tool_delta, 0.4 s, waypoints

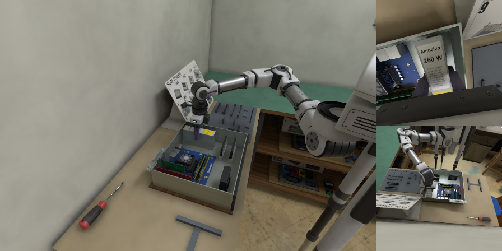R 50 570 765, 0 100 -1, 36 1 93, 41. Base. Camera 623, 0 56 83, 100 0 0

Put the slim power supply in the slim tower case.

R499500500501500500510 B500500500
